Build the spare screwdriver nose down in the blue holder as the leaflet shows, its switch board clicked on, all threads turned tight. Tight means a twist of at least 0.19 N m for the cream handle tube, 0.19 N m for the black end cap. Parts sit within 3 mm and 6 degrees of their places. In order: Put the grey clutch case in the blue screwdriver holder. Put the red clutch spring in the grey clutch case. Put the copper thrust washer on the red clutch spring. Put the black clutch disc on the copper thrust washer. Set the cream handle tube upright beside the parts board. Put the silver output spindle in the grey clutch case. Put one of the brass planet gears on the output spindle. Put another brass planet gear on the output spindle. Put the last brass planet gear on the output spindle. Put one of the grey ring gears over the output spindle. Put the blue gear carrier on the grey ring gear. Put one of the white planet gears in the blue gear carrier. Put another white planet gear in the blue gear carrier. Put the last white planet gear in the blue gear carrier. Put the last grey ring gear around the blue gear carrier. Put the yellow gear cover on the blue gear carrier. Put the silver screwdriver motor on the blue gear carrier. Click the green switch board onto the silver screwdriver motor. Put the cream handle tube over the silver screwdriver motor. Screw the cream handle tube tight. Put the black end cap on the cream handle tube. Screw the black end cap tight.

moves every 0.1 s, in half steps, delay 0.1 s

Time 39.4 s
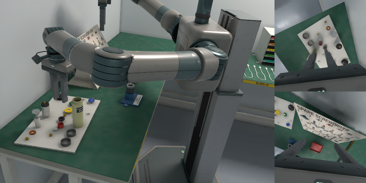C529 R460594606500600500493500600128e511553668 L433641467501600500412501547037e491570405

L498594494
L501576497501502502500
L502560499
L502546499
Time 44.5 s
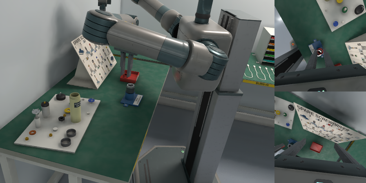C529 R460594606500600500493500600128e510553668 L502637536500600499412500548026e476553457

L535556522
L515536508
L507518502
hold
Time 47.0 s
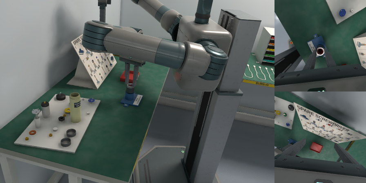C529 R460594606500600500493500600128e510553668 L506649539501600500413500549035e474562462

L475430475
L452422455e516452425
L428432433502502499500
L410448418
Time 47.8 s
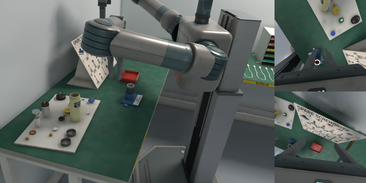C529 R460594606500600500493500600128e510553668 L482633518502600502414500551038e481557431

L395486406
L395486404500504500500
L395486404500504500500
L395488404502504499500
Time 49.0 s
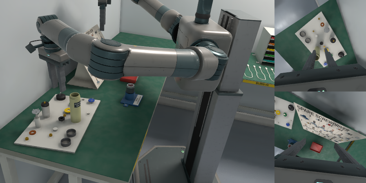C529 R460594606500600500493500600128e511553668 L427626470505600506418501557038e489563411

L400520413503504501500
L409548421
L429586437501502502500
L449612454501502502500
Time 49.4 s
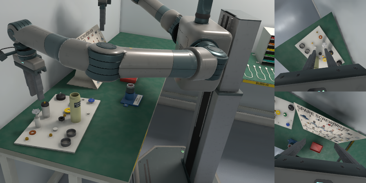C529 R460594606500600500493500600128e511553668 L411633456506600507419500558038e485568416

L468626473
L482626485501502502500
L494610494
L499590498
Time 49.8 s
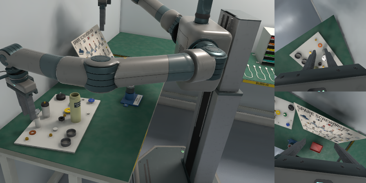C529 R460594606500600500493500600128e511553668 L406654452506600508420500559038e483580418

L500572500
L502558499498500501500
L502538499
hold
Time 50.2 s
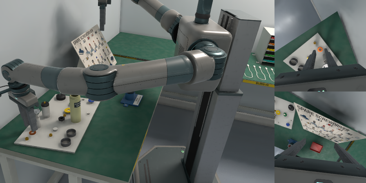C529 R460594606500600500493500600128e511553668 L406665453506600507420500559038e483586419

hold
hold
hold
L504508499
L504516499
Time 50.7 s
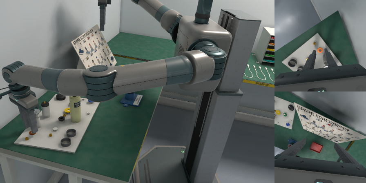C529 R460594606500600500493500600128e511553668 L406666453505600507420500559038e483587420

L504522501
L504520499
L504514499
hold
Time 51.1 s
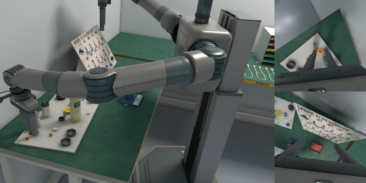C529 R460594606500600500493500600128e511553668 L406669453506600507420500559038e483589420

hold
hold
L502498499500500500486
hold
hold
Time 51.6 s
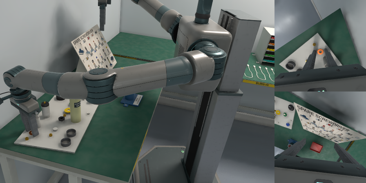C529 R460594606500600500493500600128e511553668 L406670452505600507420500559026e483589420

hold
L504494499
L504478499501500502496e496484501
L502458499
L502436499
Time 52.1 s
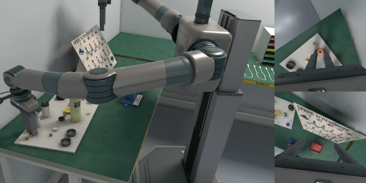C529 R460594606500600500493500600128e511553668 L406668452505600507420500559026e483586419

L504422501
L504402501
L508386504
L516370510
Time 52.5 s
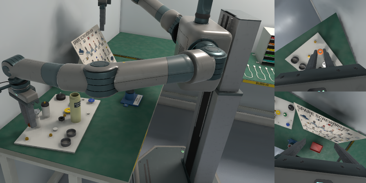C529 R460594606500600500493500600128e511553668 L406655453505600507420500559026e483578417

L522366516
L536368526
L547376535501502497500
L566396552
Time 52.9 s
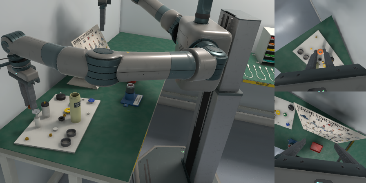C529 R460594606500600500493500600128e511553668 L410633456504600507420499559026e486567415

L581418566
L595450578e517466482
L601474585
L607496589
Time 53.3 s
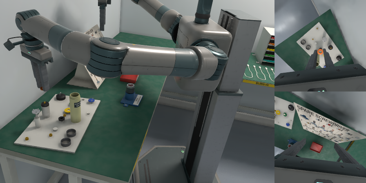C529 R460594606500600500493500600128e511553668 L423620467505600507420500560026e489560411

L608504591
L610510590
L608510591
L610510590e491492518
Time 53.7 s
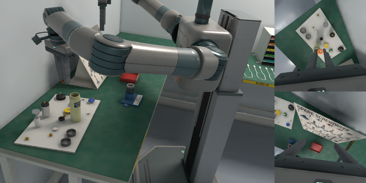C529 R460594606500600500493500600128e510553668 L441620482505600507420500560026e490559410

L608510591
L610512590
L608512591
L608514591
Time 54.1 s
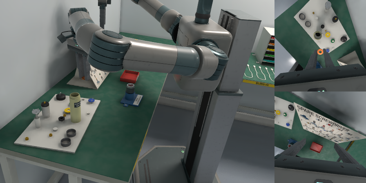C529 R460594606500600500493500600128e510553668 L459622498505600507420500560026e488556415

L608514591e474490561
L608518591500500500500e472488568
L607520589e471490577
L607526589e470494581
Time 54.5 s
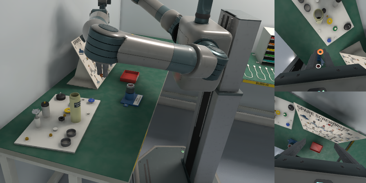C529 R460594606500600500493500600128e510553668 L477625513505600507420500560026e483554426

L605532588e470500588
L603540584e471506598
L598548581502502499500e472514600
L589562574
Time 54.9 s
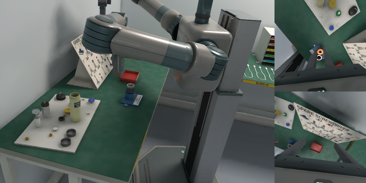C529 R460594606500600500493500600128e510553668 L494631528505600506420500560026e478554443

L575574562
L554574541
L530564522
L513540508
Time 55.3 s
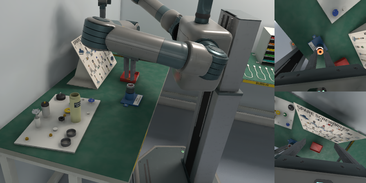C529 R460594606500600500493500600128e510553668 L506643538505600506420500561026e475560456

hold
hold
hold
L501508497
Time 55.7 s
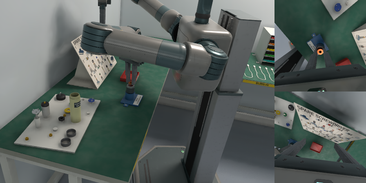C529 R460594606500600500493500600128e510553668 L507647539505600507420500561026e474562456

L501516496
hold
L501508497500500500510
hold
